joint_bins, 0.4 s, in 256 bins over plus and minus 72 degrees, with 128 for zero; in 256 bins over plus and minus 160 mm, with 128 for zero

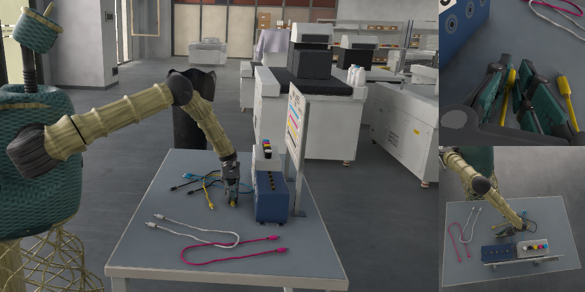R joints 114 -10 23 76 121 93 155, 788 -107 31, -17 -84 -52, -98 20 0, 14. Torso joints 586. Base. Camera 265 -1497 726, 30 91 -30, 95 -30 3

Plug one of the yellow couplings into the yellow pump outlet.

137 129 135 134 123 120 117 0 128 128 128 128
